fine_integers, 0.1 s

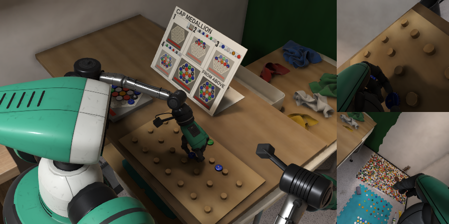R 409 -422 1225, 0 0 -100, 100 0 0, 96, tips 15 -12 123, 21 106 124, 4 106 125, -13 107 122, -28 104 102. L 473 36 887, 0 2 -100, -11 99 2, 13, tips 17 -27 107, 17 -66 108, 7 -44 67, -9 -41 60, -21 -41 54. Base. Camera -70 -586 1914, 41 58 -70, 82 -57 0
40887,-42227,122506,22215,22213,54,9600,1493,-1203,12306,2112,10564,12424,395,10633,12532,-1255,10668,12163,-2815,10436,10223,47332,3630,88678,-1652,31333,352,1271,1730,-2692,10655,1738,-6553,10784,671,-4373,6656,-947,-4086,5998,-2137,-4053,5429,0,0,0

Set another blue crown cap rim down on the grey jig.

40899,-42179,122508,22213,22212,48,9600,1492,-1200,12307,2113,10562,12425,393,10631,12533,-1256,10666,12164,-2816,10434,10224,47574,7250,88743,-1646,31355,354,948,1688,-2785,10539,1757,-6159,10633,669,-4370,6620,-955,-4119,5970,-2112,-4067,5407,6,14,-1
